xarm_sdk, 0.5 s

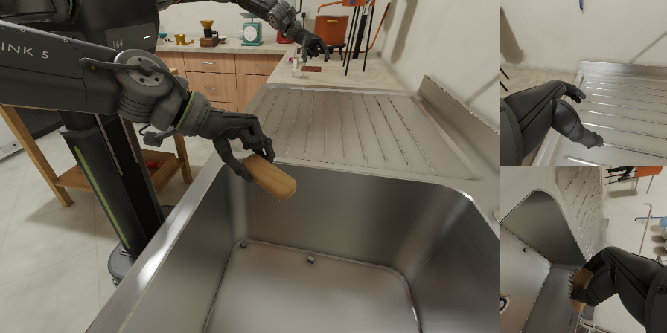R 520 -292 977, 63 -29 -72, 41 91 0, 28, tips 12 17 104, 15 57 105, 1 57 104, -9 36 47, -18 35 43. L 589 330 1023, 32 -56 -77, -87 -50 0, 71, tips 13 2 104, 20 -81 105, 6 -80 106, -8 -34 55, -18 -33 50. Camera 592 -592 1203, -21 78 -58, 97 25 -2
right.set_servo_cartesian([520.1, -291.8, 976.7, 179.9, 44.1, 155.5])
right.set_gripper_position(295)
right.move_thumb(11.6, 16.7, 104.2)
right.move_index(14.7, 57.1, 104.7)
right.move_middle(0.7, 57.5, 104.4)
right.move_ring(-8.8, 35.7, 46.9)
right.move_little(-18.3, 35.3, 42.6)
left.set_servo_cartesian([589.4, 330.1, 1022.9, 179.9, -39.7, -60.2])
left.set_gripper_position(744)
left.move_thumb(13.0, 2.4, 104.4)
left.move_index(20.1, -81.0, 105.3)
left.move_middle(5.8, -80.5, 105.6)
left.move_ring(-8.4, -34.3, 55.3)
left.move_little(-18.1, -33.2, 50.0)

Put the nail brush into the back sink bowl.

right.set_servo_cartesian([523.1, -295.0, 977.4, 180.0, 44.4, 154.8])
right.set_gripper_position(137)
right.move_thumb(11.5, 49.6, 92.3)
right.move_index(17.8, 40.1, 99.7)
right.move_middle(5.3, 42.0, 98.3)
right.move_ring(-9.0, 36.0, 46.6)
right.move_little(-17.8, 34.5, 43.3)
left.set_servo_cartesian([589.2, 330.4, 1023.0, 179.9, -39.8, -60.2])
left.set_gripper_position(747)
left.move_thumb(13.1, 2.3, 104.4)
left.move_index(20.1, -81.1, 105.3)
left.move_middle(5.8, -80.6, 105.7)
left.move_little(-17.9, -33.2, 50.1)
